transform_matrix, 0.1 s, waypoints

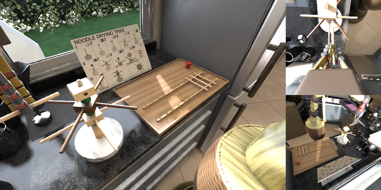R 453 491 310, -2 -1 -100, -99 -14 2, 9. Camera 115 404 536, 61 -43 -67, -58 -81 -1
matrix: 0.140 -0.990 -0.016 0.453 -0.990 -0.140 -0.014 0.491 0.012 0.018 -1.000 0.310; gripper: 0.009

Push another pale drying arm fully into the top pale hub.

matrix: 0.063 -0.998 0.004 0.475 -0.998 -0.063 -0.002 0.490 0.003 -0.004 -1.000 0.283; gripper: 0.000
